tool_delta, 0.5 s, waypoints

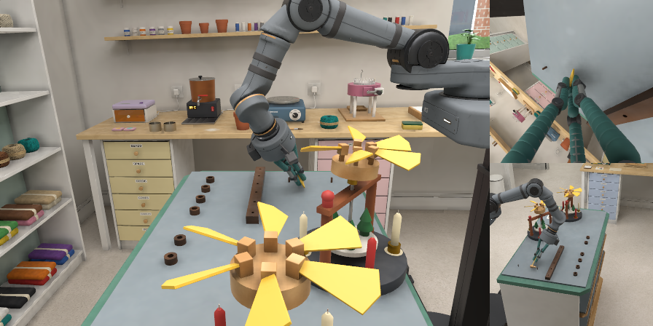R 139 391 965, 45 81 38, -33 55 -77, 7. Base. Camera 1256, -1 33 94, 100 4 0

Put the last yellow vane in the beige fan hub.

R533513416464550505493 B500500500
